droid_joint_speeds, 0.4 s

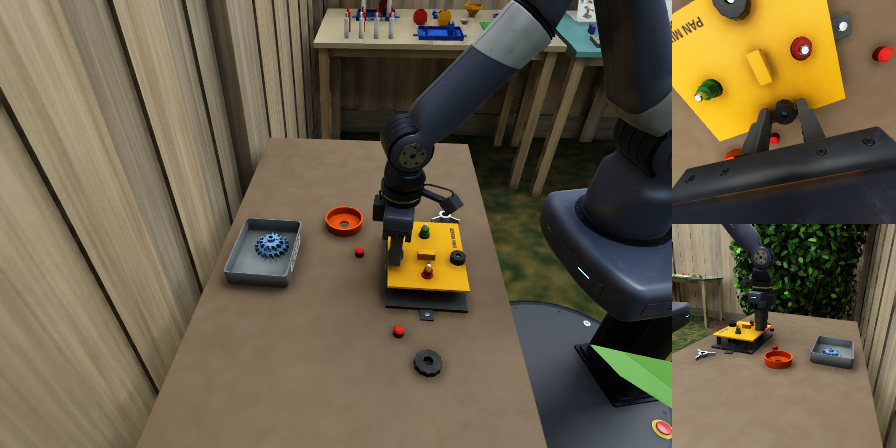R joints 1 42 95 0 42 18, 487 -11 61, 0 0 -100, 33 94 0, 34. Torso joints 449. Base. Camera 671 557 617, -10 -76 -64, -99 14 -2

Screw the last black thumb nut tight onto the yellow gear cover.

[0.00, 0.00, 0.01, 0.00, -0.01, -1.96, 0.69, 0.000, 0.000, 0.000, 0.000]
